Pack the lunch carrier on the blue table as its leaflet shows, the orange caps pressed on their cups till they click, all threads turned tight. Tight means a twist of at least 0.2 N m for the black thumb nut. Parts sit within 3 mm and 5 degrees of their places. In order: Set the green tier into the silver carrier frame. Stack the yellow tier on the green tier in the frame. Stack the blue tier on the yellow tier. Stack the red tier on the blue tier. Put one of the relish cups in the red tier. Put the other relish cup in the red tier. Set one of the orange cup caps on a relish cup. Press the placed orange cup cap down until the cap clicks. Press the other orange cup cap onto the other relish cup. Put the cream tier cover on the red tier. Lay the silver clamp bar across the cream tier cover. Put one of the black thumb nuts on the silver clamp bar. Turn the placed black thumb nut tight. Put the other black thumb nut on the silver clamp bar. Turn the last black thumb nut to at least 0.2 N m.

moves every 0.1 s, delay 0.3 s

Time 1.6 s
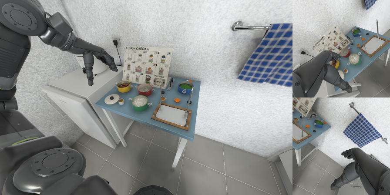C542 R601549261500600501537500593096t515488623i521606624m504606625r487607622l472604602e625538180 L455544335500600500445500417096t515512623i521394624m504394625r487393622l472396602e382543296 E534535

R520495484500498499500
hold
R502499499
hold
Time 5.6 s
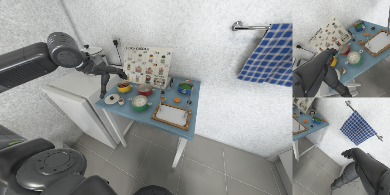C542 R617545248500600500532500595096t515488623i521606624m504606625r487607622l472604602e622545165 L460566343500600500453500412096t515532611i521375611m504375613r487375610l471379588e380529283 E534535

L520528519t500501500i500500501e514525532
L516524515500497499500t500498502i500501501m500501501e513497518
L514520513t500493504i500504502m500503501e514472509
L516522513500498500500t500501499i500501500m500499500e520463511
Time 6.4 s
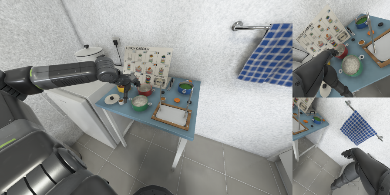C542 R617545248500600500532500595096t515488623i521606624m504606625r487607622l472604602e622545165 L475588357500600499459499409096t515527614i521378613m504377614r487375610l471380589e391532304 E534535

L506508505
hold
hold
L499499499
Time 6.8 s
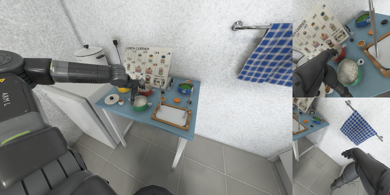C542 R617545248500600500532500595096t515488623i521606624m504606625r487607622l472604602e622545164 L481597362500600499461499408096t515530612i521377612m504376614r487375610l471380589e401524311 E534535

hold
hold
hold
hold
L499499499
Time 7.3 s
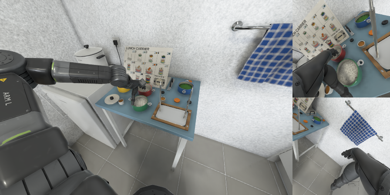C542 R617545248500600500532500595096t515488623i521606624m504606625r487607622l472604602e622545164 L481598362500600499461500408096t515530612i521377612m504376614r487375610l471380589e401524312 E534535

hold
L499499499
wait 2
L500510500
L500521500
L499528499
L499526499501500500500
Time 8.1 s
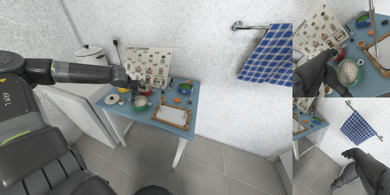C542 R617545248500600500532500595096t515488623i521606624m504606625r487607622l472604602e622545164 L481598362500600499461500408096t515530612i521377612m504376614r487375610l471380589e401525311 E534535

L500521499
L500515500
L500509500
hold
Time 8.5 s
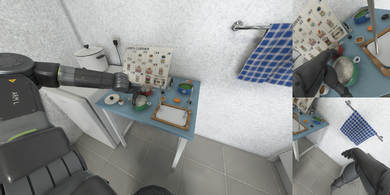C542 R617545248500600500532500595096t515488623i521606624m504606625r487607622l472604602e622545164 L481607362500600500461500408096t515530612i521377612m504376614r487375610l471380589e402527314 E534535

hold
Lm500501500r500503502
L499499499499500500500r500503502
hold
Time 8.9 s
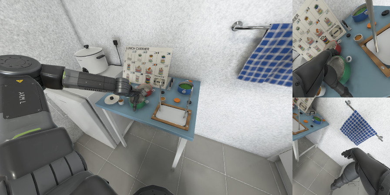C542 R617545248500600500532500595096t515488623i521606624m504606625r487607622l472604602e622545165 L481611363500600501460501408096t515530612i521377612m504375613r487373608l471380589e403529316 E534535

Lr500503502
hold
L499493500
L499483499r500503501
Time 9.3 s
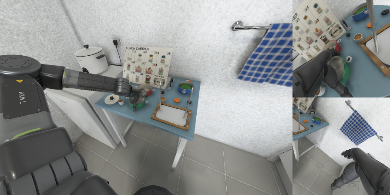C542 R617545248500600500532500595096t515488623i521606624m504606625r487607622l472604602e622545164 L481611362500600500460500408096t515530612i521377612m504376614r488374609l471380589e403529316 E534535

L500469499
L500456499r500500499
L500448500r500498499
L500445500
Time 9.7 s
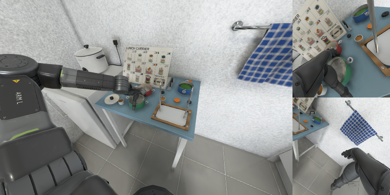C542 R617545248500600500532500595096t515488623i521606624m504606625r487607622l472604602e622545164 L481607362500600500460500408096t515530612i521377612m504376614r488377611l471380589e403528315 E534535

L500444500
L500443500
L500443500
L500445500
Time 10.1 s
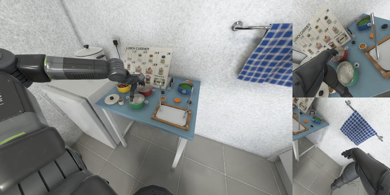C542 R617545248500600500532500595096t515488623i521606624m504606625r487607622l472604602e622545165 L481588362500600500461500408096t515530612i521377612m504376613r488376610l471380589e400522309 E534535

L500445500
L500444500
L500445499
L500447499
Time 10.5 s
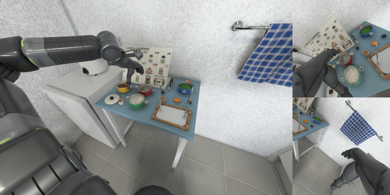C542 R617545248500600500532500595096t515488623i521606624m504606625r487607622l472604602e622545165 L481569362500600500461500408096t515530612i521377612m504376613r488375610l471380589e400515304 E534535

L500453500
L500463500
L499477500
L499489500
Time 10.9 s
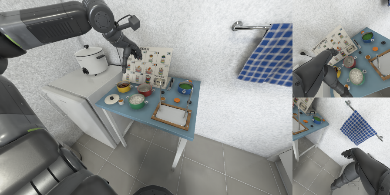C542 R617545248500600500532500595096t515488623i521606624m504606625r487607622l472604602e622545165 L481548362500600500460500408096t515530612i521377612m504376613r488375610l471380589e403508301 E534535

L499496500
hold
hold
hold
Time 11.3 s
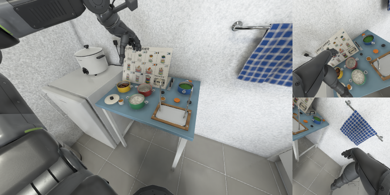C542 R617545248500600500532500595096t515488623i521606624m504606625r487607622l472604602e622545165 L481537362500600500460500408096t515530612i521377612m504376613r488375610l471380589e405504299 E534535

L498500500
L494500499500499500500
L488501497501498501500
L481502496501497501500e488505491
L476503494501497501500e484507488
L472505492500497501500e481509485
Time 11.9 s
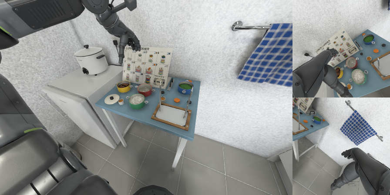C542 R617545248500600500532500595096t515488623i521606624m504606625r487607622l472604602e622545164 L480537362500600500461500408096t515530612i521377612m504376613r488375610l471380589e404505299 E534535

L470507490500496501500e478512485
L469510488500496500500e477516484
L470513487500497500500e476519484
L473517485499498500500e477522485
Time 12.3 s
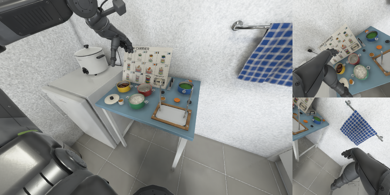C542 R617545248500600500532500595096t515488623i521606624m504606625r487607622l472604602e622545165 L470539359499600501465500406096t515530612i521377612m504376613r488375610l471380589e399507295 E534535

L477518484e478524487
L482520483e480526489
L486520483499501500500
L492521483499502500500
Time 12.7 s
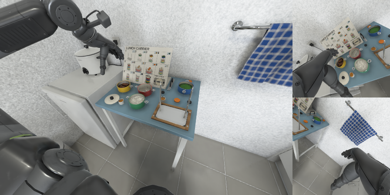C542 R617545248500600500532500595096t515488623i521606624m504606625r487607622l472604602e622545165 L459545354499600501469501405096t515530612i521377612m504376613r488375610l471380589e389515289 E534535

L496520483499503500500e488526497
L500518484499503500500e491524500
L502515486499504500500e494523503
L504513488500504500500e496519503
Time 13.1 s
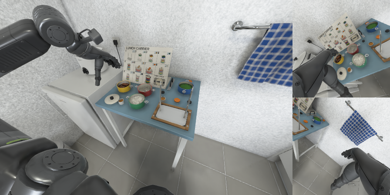C542 R617545248500600500532500595096t515488623i521606624m504606625r487607622l472604602e622545165 L455552348500600500468500405096t515530612i521377612m504376613r488375610l471380589e382525285 E534535

L505511490500504500500e497517504
L505508492e498513504
L504505494500502501500e499507503
Le500503502
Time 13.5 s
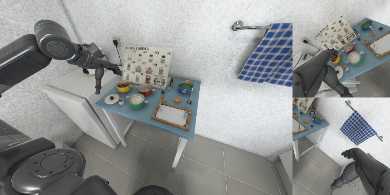C542 R617545248500600500532500595096t515488623i521606624m504606625r487607622l472604602e622545165 L455559342500600500463500407096t515530612i521377612m504376613r488375610l471380589e379534285 E534535

hold
L500500500
hold
hold
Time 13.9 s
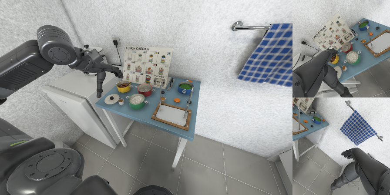C542 R617545248500600500532500595096t515488623i521606624m504606625r487607622l472604602e622545165 L456561340500600500460500408096t515530612i521377612m504376613r488375610l471380589e379538286 E534535

hold
hold
hold
L501500501
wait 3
L507509506
L515520513
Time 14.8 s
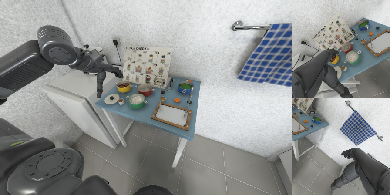C542 R617545248500600500532500595096t515488623i521606624m504606625r487607622l472604602e622545165 L457561340500600500460500408096t515530612i521377612m504376613r488375610l471380589e379538287 E534535

L524534521
L529540526
L531545528
L532545528500500499500
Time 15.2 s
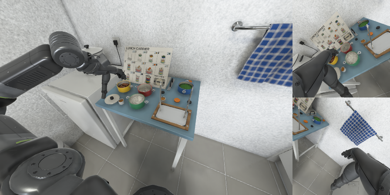C542 R617545248500600500532500595096t515488623i521606624m504606625r487607622l472604602e622545165 L460566344500600500460500408096t515530612i521377612m504376613r488375610l471380589e380539290 E534535

L532545528e528549534
L530542526
L525534522
L519526516
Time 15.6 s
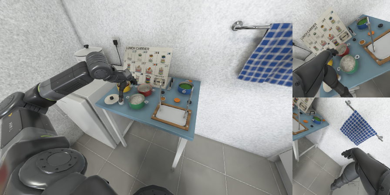C542 R617545248500600500532500595096t515488623i521606624m504606625r487607622l472604602e622545164 L472584354500600499460499408096t515530612i521377612m504376613r488375610l471380589e389555306 E534535

L510514509
hold
hold
hold
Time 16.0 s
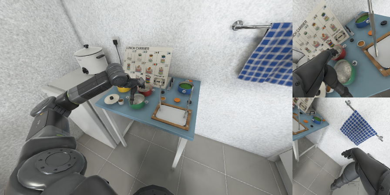C542 R617545248500600500532500595096t515488623i521606624m504606625r487607622l472604602e622545164 L481596362500600499460499408096t515530612i521377612m504376613r488375610l471380589e398569315 E534535

hold
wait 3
L498498501501494500500
L496498504501487500500
L495499506500480500500
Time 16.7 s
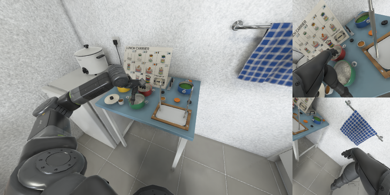C542 R617545248500600500532500595096t515488623i521606624m504606625r487607622l472604602e622545164 L481597362500600500460500408096t515530612i521377612m504376613r488375610l471380589e399570315 E534535

L493500509500475500500
L493500509500472500500
L493499509500473500500
L494499507500478501500
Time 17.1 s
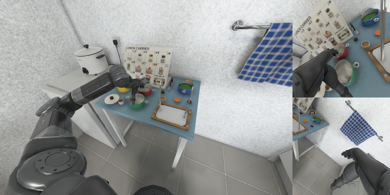C542 R617545248500600500532500595096t515488623i521606624m504606625r487607622l472604602e622545165 L480597364500600500474500403096t515530612i521377612m504376613r488375610l471380589e401572317 E534535

L495499505500484501500
L497499502500491501500
hold
hold
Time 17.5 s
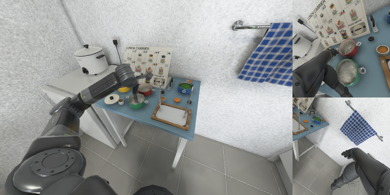C542 R617545248500600500532500595096t515488623i521606624m504606625r487607622l472604602e622545164 L477597367501600500509500400096t515530612i521377612m504376613r488375610l471380589e408576320 E534535

hold
L499510499500500500500
L499521499500499500500
L499528499
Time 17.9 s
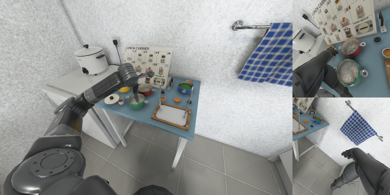C542 R617545248500600500532500595096t515488623i521606624m504606625r487607622l472604602e622545164 L477597368500600500517500401096t515530612i521377612m504376613r488375610l471380589e410577322 E534535

L499526499
L499521499
L500515499
L500508500
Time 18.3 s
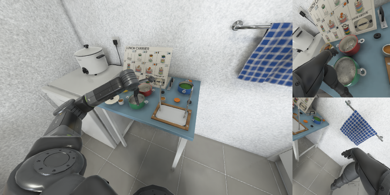C542 R617545248500600500532500595096t515488623i521606624m504606625r487607622l472604602e622545164 L477603368500600500518500402096t515530612i521377612m504376613r488375610l471380589e409579320 E534535

hold
hold
hold
Lt500496503i500504504m500505504r500504504l501503503
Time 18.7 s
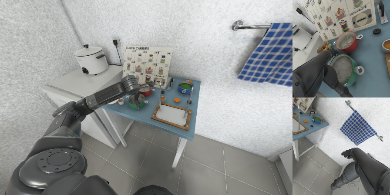C542 R617545248500600500532500595096t515488623i521606624m504606625r487607622l472604602e622545164 L477610368500600500518500402096t515530612i521377612m504376613r488375610l471380589e408580319 E534535

hold
Li500505504m500505504r500505504l501503503
Lt500498501i500508504m500505503r500506504l501504503
Li500508504m500505503r500506504l500504504
Lt500498501i500504502m500505503r500506504l500504503
Lt500497502i500499499m500504503r500506503l500504504
